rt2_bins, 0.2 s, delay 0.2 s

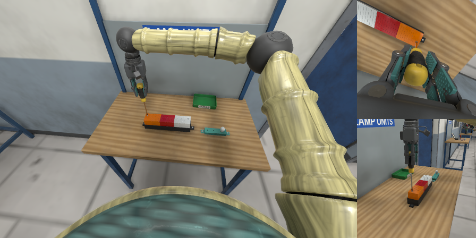R 675 255 255, 1 0 -100, -14 99 0, 32. Camera 129 8 656, 68 7 -73, 10 -99 0

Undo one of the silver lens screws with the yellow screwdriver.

0 128 128 128 129 130 207 202
